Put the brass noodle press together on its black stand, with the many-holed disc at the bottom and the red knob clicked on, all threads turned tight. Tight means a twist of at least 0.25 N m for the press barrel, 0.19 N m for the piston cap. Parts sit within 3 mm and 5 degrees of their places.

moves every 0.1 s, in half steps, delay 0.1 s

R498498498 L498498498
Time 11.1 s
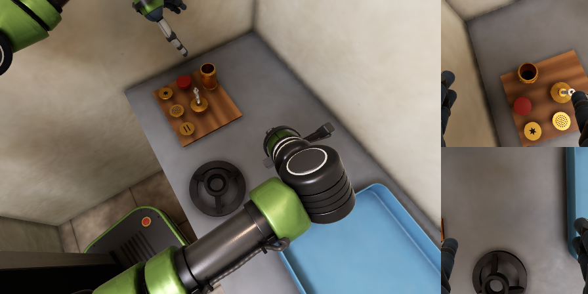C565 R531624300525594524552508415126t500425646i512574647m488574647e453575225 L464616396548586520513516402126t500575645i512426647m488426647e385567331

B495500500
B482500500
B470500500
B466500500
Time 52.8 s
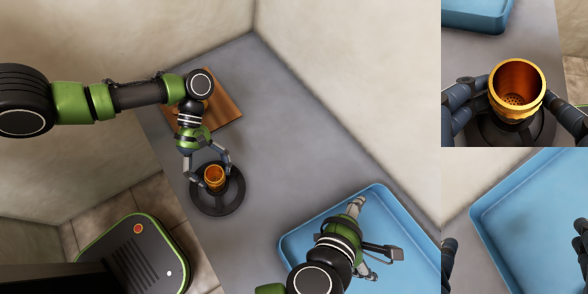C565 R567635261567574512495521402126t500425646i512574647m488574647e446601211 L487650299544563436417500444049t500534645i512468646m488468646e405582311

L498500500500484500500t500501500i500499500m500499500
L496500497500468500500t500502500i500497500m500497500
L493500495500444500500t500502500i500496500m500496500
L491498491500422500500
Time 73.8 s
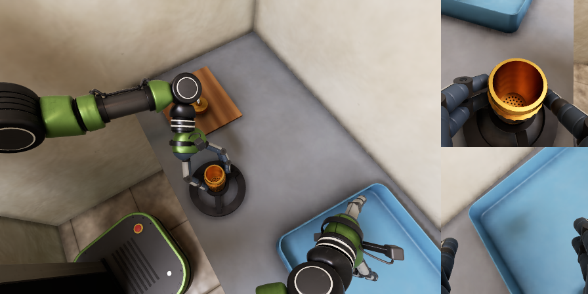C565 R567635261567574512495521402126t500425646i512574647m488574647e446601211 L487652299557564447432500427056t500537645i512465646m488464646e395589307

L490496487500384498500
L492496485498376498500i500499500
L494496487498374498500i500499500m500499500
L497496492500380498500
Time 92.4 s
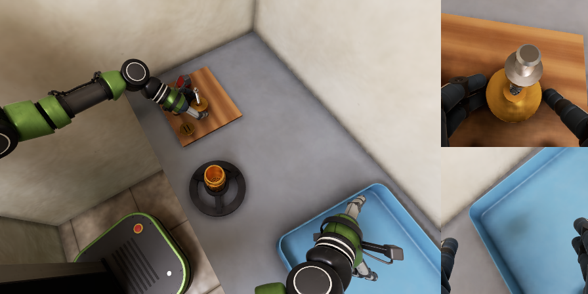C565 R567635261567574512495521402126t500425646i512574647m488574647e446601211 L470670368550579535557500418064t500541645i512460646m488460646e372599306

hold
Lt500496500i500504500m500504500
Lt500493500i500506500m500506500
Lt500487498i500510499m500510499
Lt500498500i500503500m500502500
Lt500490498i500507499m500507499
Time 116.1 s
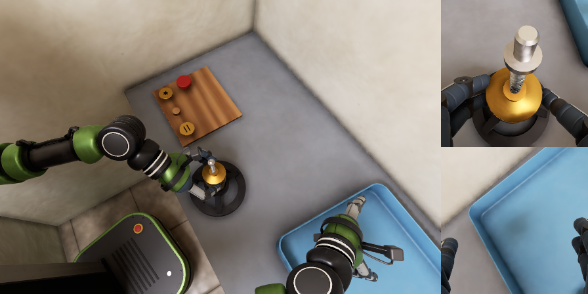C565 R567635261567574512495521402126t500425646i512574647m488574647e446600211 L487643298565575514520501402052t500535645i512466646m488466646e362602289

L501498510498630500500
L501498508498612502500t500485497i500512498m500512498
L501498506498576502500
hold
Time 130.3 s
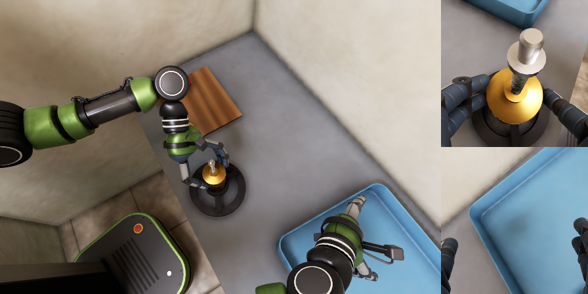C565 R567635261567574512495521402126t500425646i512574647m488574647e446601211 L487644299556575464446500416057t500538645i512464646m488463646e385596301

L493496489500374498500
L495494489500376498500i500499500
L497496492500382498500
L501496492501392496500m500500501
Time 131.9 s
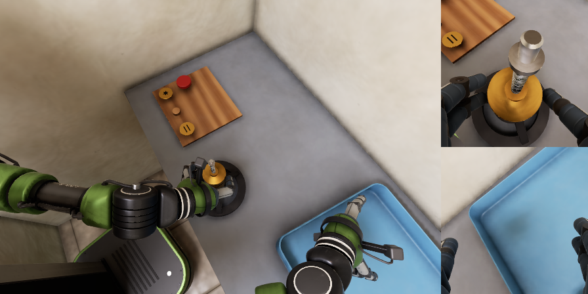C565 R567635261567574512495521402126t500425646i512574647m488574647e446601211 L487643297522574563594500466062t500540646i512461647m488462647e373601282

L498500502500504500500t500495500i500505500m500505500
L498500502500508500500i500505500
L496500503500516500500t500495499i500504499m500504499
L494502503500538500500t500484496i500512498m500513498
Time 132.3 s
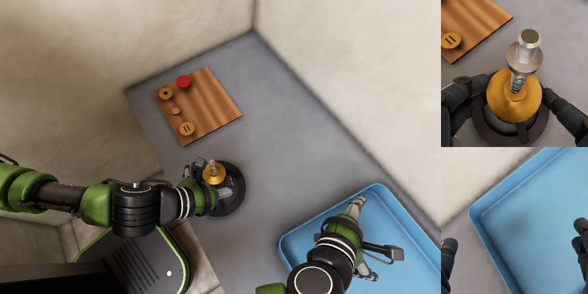C565 R567635261567574512495521402126t500425646i512574647m488574647e446601211 L487643297525574562593500462055t500537646i512464647m488464647e371601283

L491502505500560500500t500474492i500520495m500521495
L491502507500576500500
L491500509500582500500t500479494i500516496m500518496
L491500509500586500500t500483496i500513498m500514498
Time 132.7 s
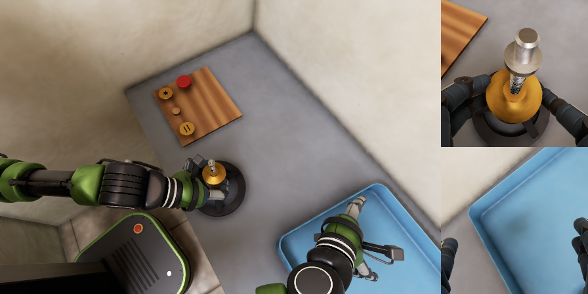C565 R567635261567574512495521402126t500425646i512574647m488574647e446601211 L487643298543575550575501434052t500535645i512466646m488466646e364602285

L493500509500588498500t500485497i500510498m500511498
L495502509498602500500t500485497i500509498
L496502512498620500500
L498500512498634500500i500509499
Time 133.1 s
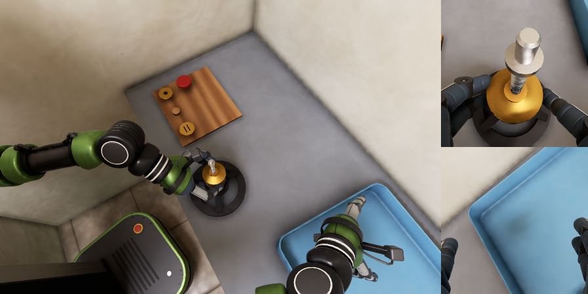C565 R567635261567574512495521402126t500425646i512574647m488574647e446600211 L487643298565575514520501402052t500536645i512466646m488466646e363602289

L500500512498638498500t500484497i500510499
L500498512498628500500
L501498510498612502500
L501496506498578502500
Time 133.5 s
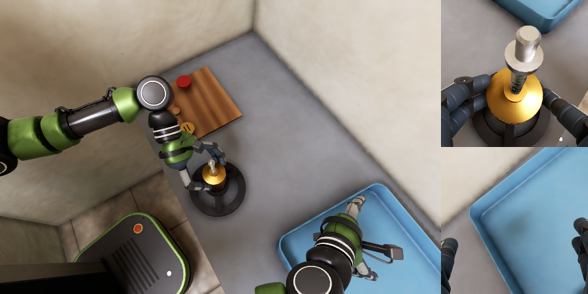C565 R567635261567574512495521402126t500425646i512574647m488574647e446600211 L487643299560574469453501412052t500536645i512466646m488466646e379598297

hold
hold
hold
hold
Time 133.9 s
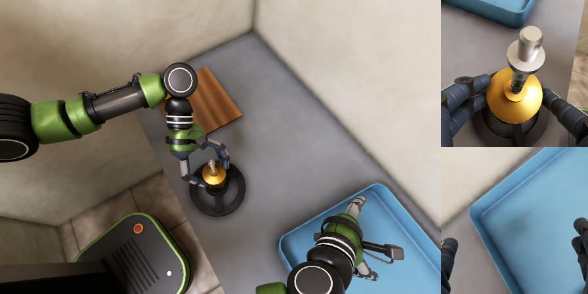C565 R567635261567574512495521402126t500425646i512574647m488574647e446601211 L487643299550574455432500426053t500535645i512466646m488466646e392592304

Lt500487498i500509499m500510499
L498498500500498500500t500495499i500504499m500504499
L496498499500486500500t500501500i500499500m500499500
L496498497500468500500t500502500i500498500m500498500
L495500495500436500500t500502500i500497500m500497500
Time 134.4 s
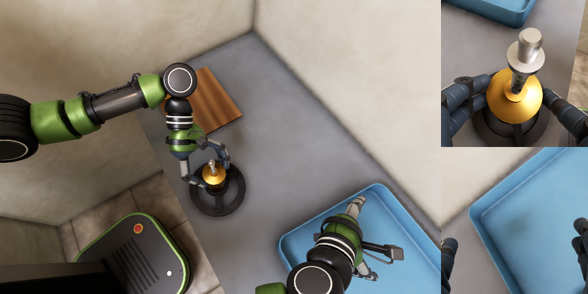C565 R567635261567574512495521402126t500425646i512574647m488574647e446601211 L487643299551574456434501425055t500537645i512466646m488465646e391593303

L493500491500406500500t500502500
L491500489500384500500i500498500
L493498489500374500500
L495496489500376498500i500498500m500499500
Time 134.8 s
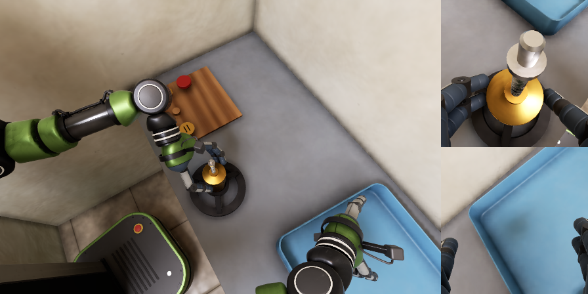C565 R567635261567574512495521402126t500425646i512574647m488574647e446601211 L487644298564575485476501403060t500539645i512463646m488463646e374600295

L497496490500382498500
L499496492501394496500
L503496492501404496500
L503496490501410496500
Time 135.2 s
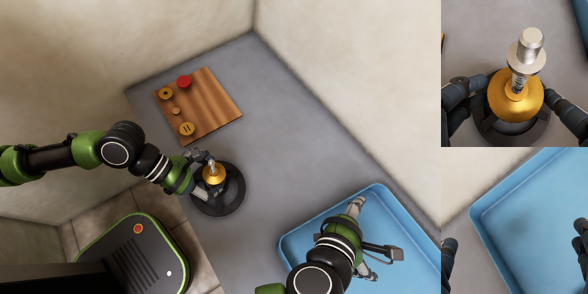C565 R567635261567574512495521402126t500425646i512574647m488574647e446601211 L487644298558575531546501411061t500540645i512462646m488462646e360603287

L505496491500412498500
L505498493500412498500
L505496495501424496500
L503494496501450496500
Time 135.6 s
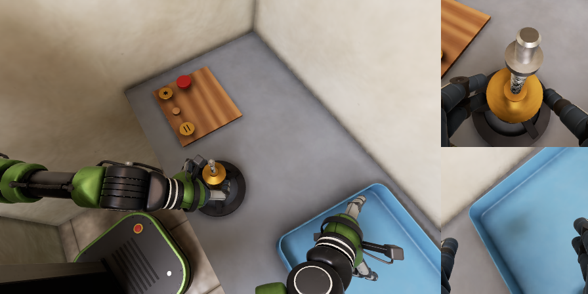C565 R567635261567574512495521402126t500425646i512574647m488574647e446601211 L487644297534575556584501446061t500540645i512461646m488462646e367602284

L498496500
hold
hold
hold
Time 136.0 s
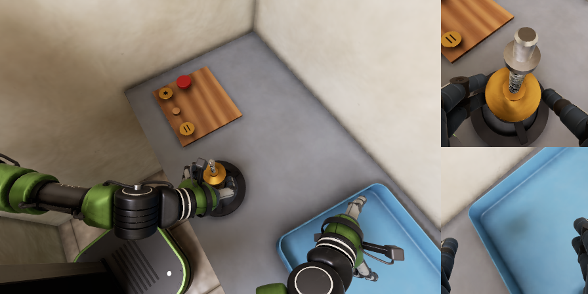C565 R567635261567574512495521402126t500425646i512574647m488574647e446601211 L488643297523574563594500466061t500540645i512461646m488462646e373601282

L498498500
Lt500497500i500503500m500503500
Lt500495500i500505500m500505500
L498498500500502500500
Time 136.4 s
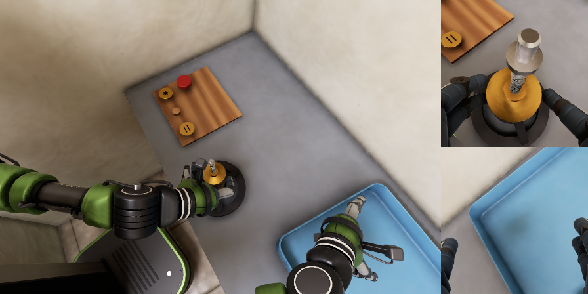C565 R567635261567574512495521402126t500425646i512574647m488574647e446601211 L487643297523574563594500466057t500538645i512463646m488463646e373601282

L496498501500504500500t500495500i500505500m500500501
L496500501500510500500t500484497i500512498m500512498
L496506503500534500500t500466488i500527493m500527493
L493512507500558500500t500452476i500539486m500540486
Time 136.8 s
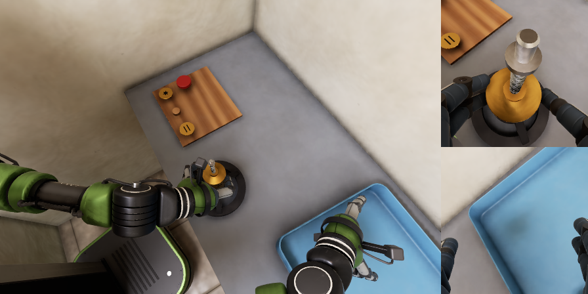C565 R567635261567574512495521402126t500425646i512574647m488574647e446601211 L488643297527574561591501460052t500534645i512465646m488465646e371601283

L493514509500576500500t500455477
L493516509500582500500t500455477i500541485m500541485
L492516511500586500500
L492516511498590500500
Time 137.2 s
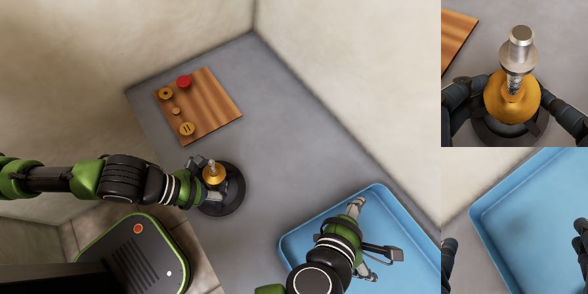C565 R567635261567574512495521402126t500425646i512574647m488574647e446600211 L488644297548574546568501427050t500532643i512465646m488465646e363602286

L494512511498594500500
L493506507498596500500t500456478i500538487m500536487
L495506507500598500500t500457479i500537487m500534488
L497506508500598500500t500458480i500536488
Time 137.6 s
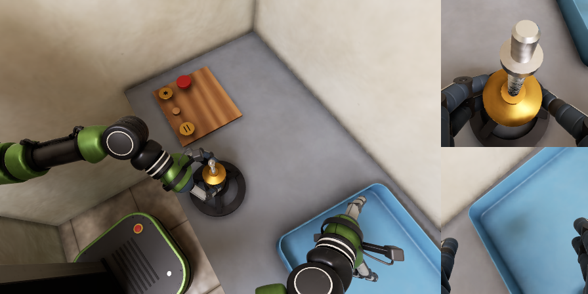C565 R567635261567574512495521402126t500425646i512574647m488574647e447600211 L488645298566574514520501402048t500532643i512466646m488468646e362603288

L497506508500592502500
L499506508500582502500t500459481m500533489
L499506506500560502500
hold
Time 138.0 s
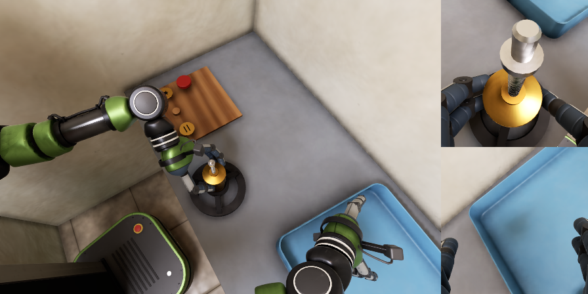C565 R567635261567574512495521402126t500425646i512574647m488574647e446600211 L488645298564574477466500406048t500533644i512467646m488468645e378599296

Li500534489
Lm500532490
hold
Lt500461483i500532490m500530491
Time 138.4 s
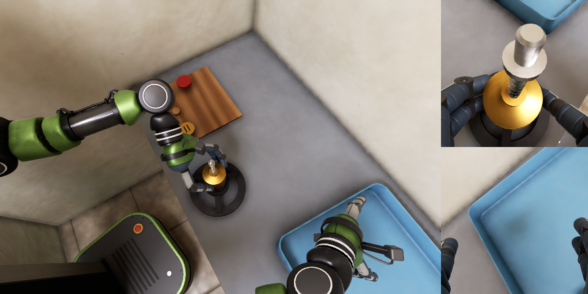C565 R567635261567574512495521402126t500425646i512574647m488574647e446601211 L488645298562574475463500407048t500533644i512467646m488469645e379598297

L496504501t500480494i500516497m500515497
L498502500500502500500t500501500i500500501m500500501
L498500500t500501500i500499500m500499500
Lt500502500i500497500m500498500
L490496501t500502500i500496500m500497500
L481494506t500506500i500493500m500492500
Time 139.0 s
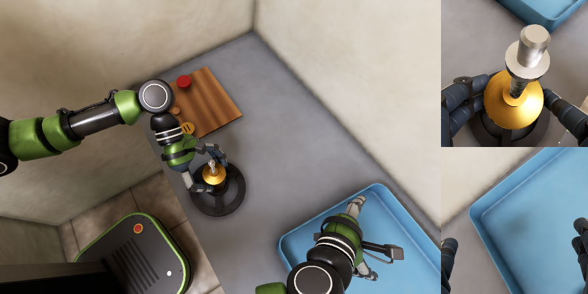C565 R567635261567574512495521402126t500425646i512574647m488574647e446601211 L488645298562574475463500407054t500536644i512465646m488466646e379598297

L461490517500496500500t500507501m500491500
L439486532500488502500t500505501
L426486557497476506500t500502501m500498500
L422490583494464511500m500500501
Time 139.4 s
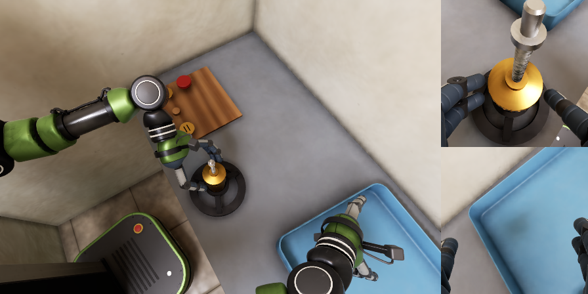C565 R567635261567574512495521402126t500425646i512574647m488574647e446601211 L483644301563574476465499406067t500543645i512459646m488458646e374600296

L431498608492452515500
L445506626491440519500
L458512632491432523500
L468514633491428523500
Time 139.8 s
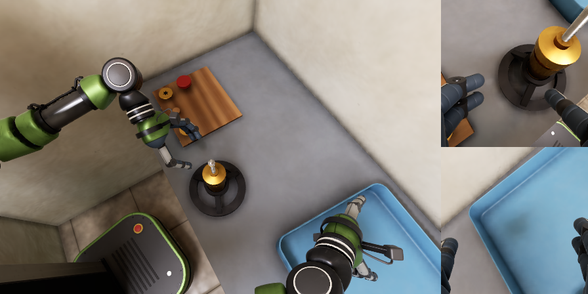C565 R567635261567574512495521402126t500425646i512574647m488574647e446601211 L471643318561578489490494401068t500543645i512458646m488458647e365602295

L473516630491428523500
L475516626491428523500
L476516624491426523500
L475516626491426523500
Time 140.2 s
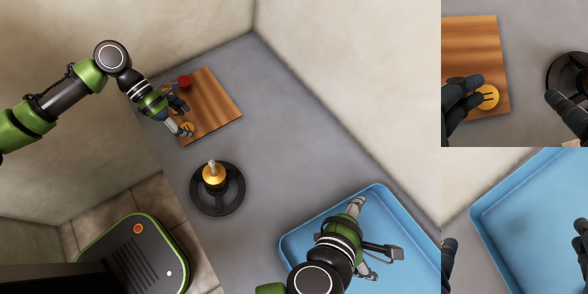C565 R567635261567574512495521402126t500425646i512574647m488574647e446601211 L466646341550586508534489406068t500543645i512458646m488458647e365601298

L475516630491426523500
L474514636491428523500
L474516638491432523500
L474518638493436521500
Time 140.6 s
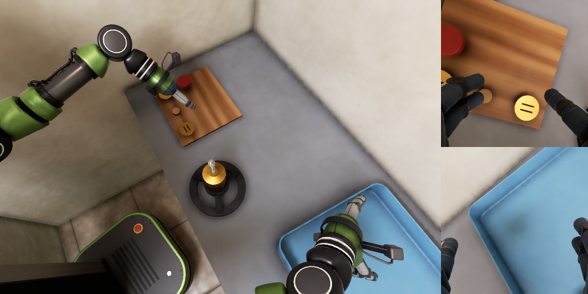C565 R567635261567574512495521402126t500425646i512574647m488574647e446601211 L460650367528594521576492435068t500543645i512458646m488458647e371599307

L475522626494446517500
L480526608496458514500
L486530577499474510500
L490530545499486506500
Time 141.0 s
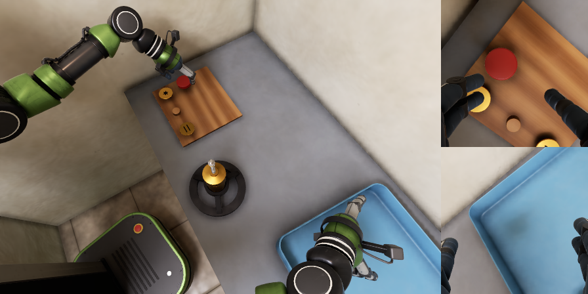C565 R567635261567574512495521402126t500425646i512574647m488574647e446601211 L457654387512597522591498460068t500543645i512458646m488458647e377594316

L496524518
L497512504
hold
hold
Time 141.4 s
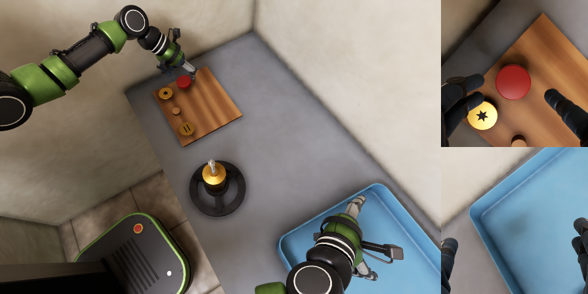C565 R567635261567574512495521402126t500425646i512574647m488574647e446601211 L456658393508597522594500465068t500543645i512458646m488458647e379592321

hold
L498500500t500499501i500501501m500501500
L498510502t500496500i500503500m500503500
L500522502t500482498i500513499m500513499
L499538504t500495500i500504500m500504500
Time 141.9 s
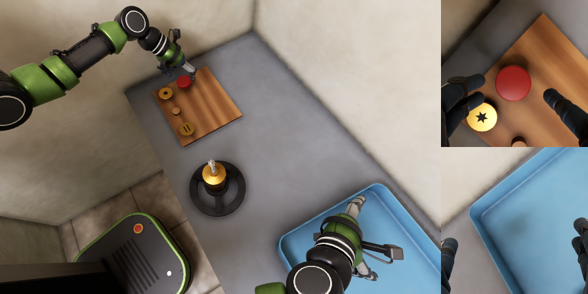C565 R567635261567574512495521402126t500425646i512574647m488574647e446601211 L456659393508597522594500465064t500540645i512460646m488460647e379592321

L501546504502498498500t500502500i500499500
L500544502t500507501i500496501
L498534500m500498500
L498518498500500500500
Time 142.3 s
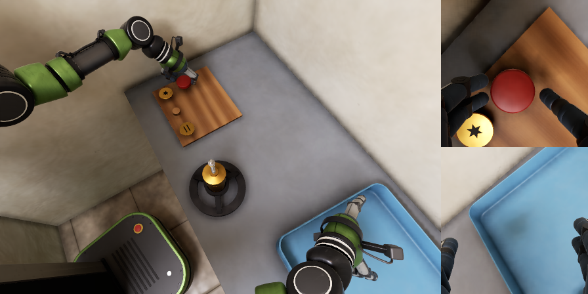C565 R567635261567574512495521402126t500425646i512574647m488574647e446601211 L456667394508597523594500466058t500538645i512462647m488463647e381591322

hold
L498500500
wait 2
Lt500496500i500504500m500504500
Lt500489500i500512500m500511500
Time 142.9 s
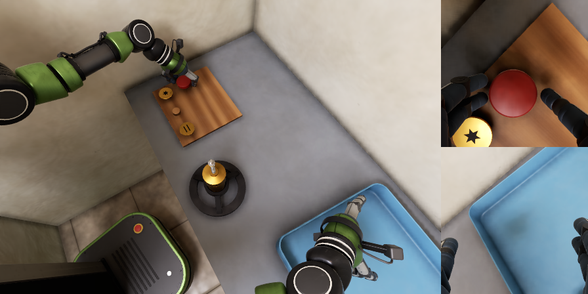C565 R567635261567574512495521402126t500425646i512574647m488574647e446601211 L456669394508597523594500466058t500538646i512463647m488463647e381590323

Lt500487498i500510499m500509499
Lt500498500i500502500m500502500
Lt500486496i500511497m500511497
Lt500468487i500526492m500526492
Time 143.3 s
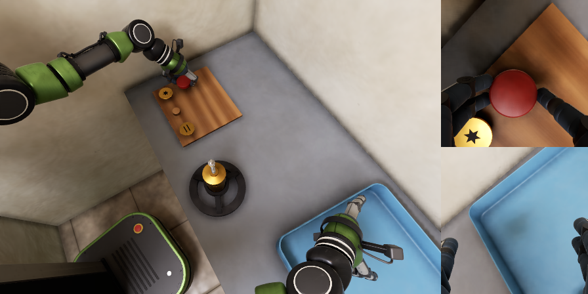C565 R567635261567574512495521402126t500425646i512574647m488574647e446601211 L456669394508597523594500466048t500533646i512468647m488467647e381590323

Lt500454475i500538485m500539485
Lt500454475i500539484m500540484
Lt500456476i500540484
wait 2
Li500540483
hold
L500488498
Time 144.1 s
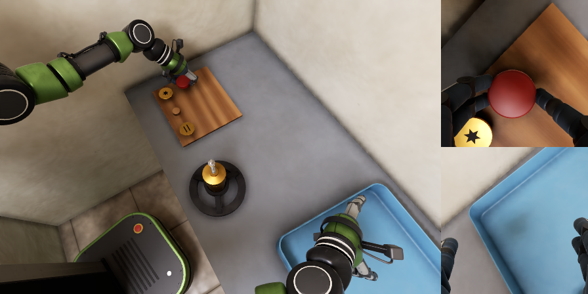C565 R567635261567574512495521402126t500425646i512574647m488574647e446601211 L456669394508597523594500466044t500529644i512469646m488468646e381590323

L501472496
L502448482500504500500
L505430462500506500500
L513420431500512500500
